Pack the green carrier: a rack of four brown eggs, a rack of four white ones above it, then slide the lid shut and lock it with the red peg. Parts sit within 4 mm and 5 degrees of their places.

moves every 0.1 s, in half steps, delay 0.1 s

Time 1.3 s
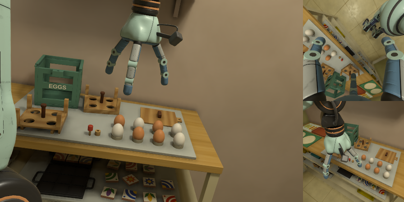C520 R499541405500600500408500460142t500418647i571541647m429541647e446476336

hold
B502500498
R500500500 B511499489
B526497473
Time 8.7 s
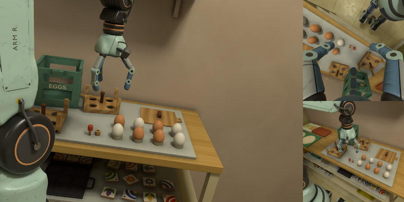C520 R474562450501600500400501495087t500443646i542525647m458525647e438475375

R413548543t500509500i490494500m510494500
R416546540501502502500t500509500i490494500m510494500
R413548540t500511500i490494500m510494500
R415548542t500512500i490494500m510494500
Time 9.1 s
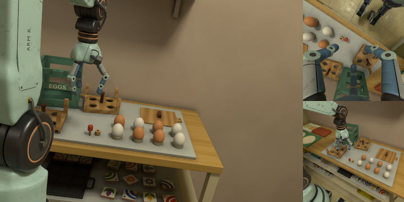C520 R455573458501600500400501496062t500454646i531518647m469518647e442475380

R413548543t500512500i491495500m509495500
R415546542t500512500i496497500m504497500
R415548542t500512500i497498500m503498500
R417548542t500502499i495497498m505497498
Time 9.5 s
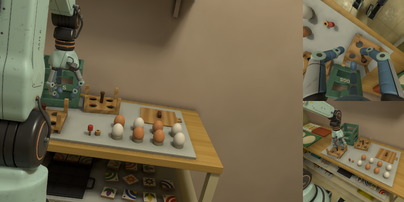C520 R436583467501600500400501496040t500469647i523513647m477513647e443477392

R420548539t500511496i482490492m518490492
R443538528501502502500t500503499i496498499m504498499
R466526519t500512497i489494495m511494495
R484514509t500499502i509505504m491505504
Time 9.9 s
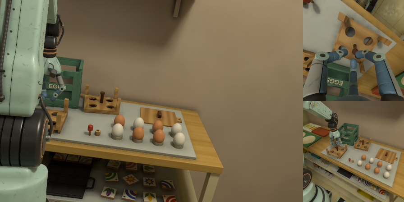C520 R423591473501600500400501496020t500477644i513508643m487508643e440481403

Rt500498502
hold
hold
R505512496t500504501i498499501m502499501
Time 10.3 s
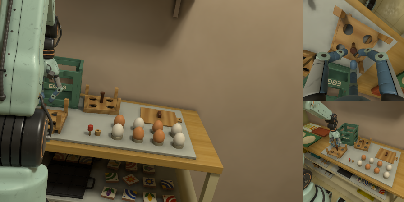C520 R422592474500600500400500496032t500475646i521512646m479512646e440481403

R505524493t500500501i499500500m501500500
R505532493t500508497i490494496m510494496
R502534496t500502499i499499499m501499499
R500532500t500509497i491495496m509494496
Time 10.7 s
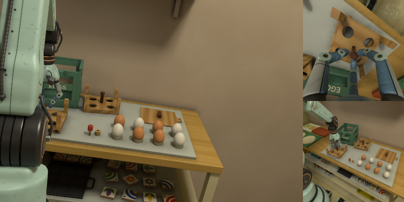C520 R423598473500600500400500496020t500481645i515509645m485509645e439482406

R500524500t500512495i486492493m514492493
R500512500t500513494i484491491m516491491
Rt500494503i507504504m493505504
Rt500491504i509506505m491506505
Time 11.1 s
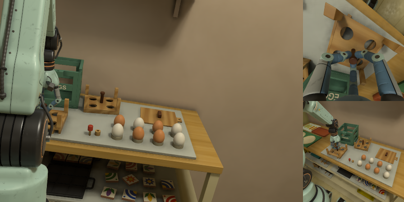C520 R423601473500600500400500496010t500486644i511506643m489506643e439483407

Rt500490504i510506505m490507505
Rt500501502i500500502m500500502
Rt500505500i496497500m504497500
Rt500507499i494496499m506496499
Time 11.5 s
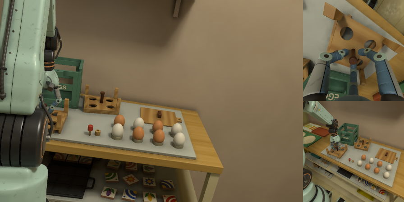C520 R423602473500600500400500496025t500480648i518510648m482510648e439483408

Rt500507499i494497499m506497499
Rt500506500i495497500m505497500
Rt500501500i495498500m505498500
Rt500501499i499499499m501499499
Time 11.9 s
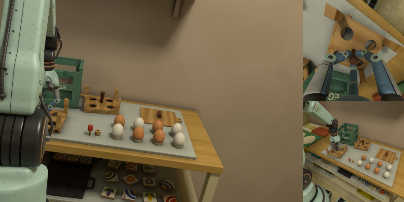C520 R423601473500600500400500496011t500487647i512507647m488507647e439483408

Rt500507496i491495494m508495494
Rt500514493i485491490m515491490
Rt500517491i480489487m520489487
R500498500
R500488500
R503478500
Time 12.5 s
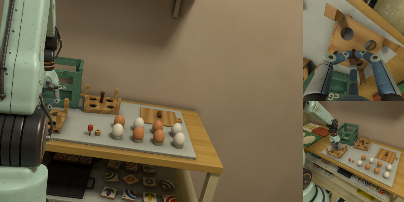C520 R423601473500600500400500496008t500488646i510506646m489506646e439482407

R513476500
R527480501498502501500
R540490500498506501500
R548498501500506500500
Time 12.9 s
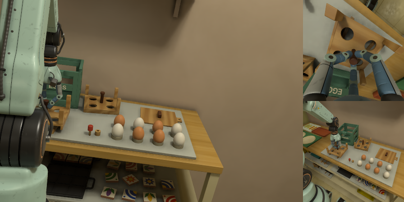C520 R427597473499600500400499498008t500489646i511505646m489507646e441481404

R545500501502504499500
R533500501500504500500
R516500500i481492488m519487487
hold
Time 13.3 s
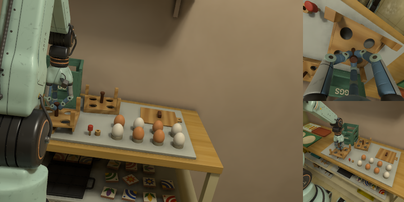C520 R435597473499600500400499501007t500489646i511504646m489507646e442481404

R500498500500500497500
hold
hold
R501510502501502504500i480493488m519486487
